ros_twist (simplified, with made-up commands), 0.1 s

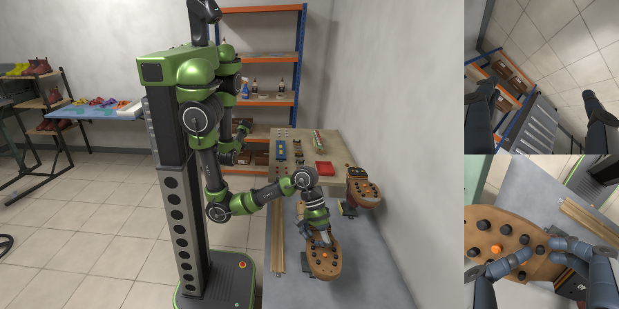R 460 -309 1015, -1 1 -100, -60 80 1, 21, tips 0 -21 130, 12 17 131, -12 17 131. L 83 564 885, -2 48 -88, -70 -63 -33, 126, tips 0 75 145, 12 -74 147, -12 -74 147. Base. Camera 306 -954 1703, -16 86 -48, 99 16 -3

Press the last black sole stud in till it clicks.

right_twist: {linear: {x: -0.047, y: 0.053, z: 0.023}, angular: {x: 0.48, y: 0.42, z: 0.00}}
right_gripper: {position: 0.024}
right_thumb: {thumb_x: 0.000, thumb_y: 0.000, thumb_z: 0.000}
right_index: {index_x: 0.000, index_y: 0.000, index_z: 0.000}
right_middle: {middle_x: 0.000, middle_y: 0.000, middle_z: 0.000}
left_twist: {linear: {x: 0.000, y: 0.000, z: 0.000}, angular: {x: 0.00, y: 0.00, z: 0.00}}
left_gripper: {position: 0.126}
left_thumb: {thumb_x: 0.000, thumb_y: 0.000, thumb_z: 0.000}
left_index: {index_x: 0.000, index_y: 0.000, index_z: 0.000}
left_middle: {middle_x: 0.000, middle_y: 0.000, middle_z: 0.000}
cmd_vel: {linear: {x: 0.000, y: 0.000}, angular: {z: 0.00}}
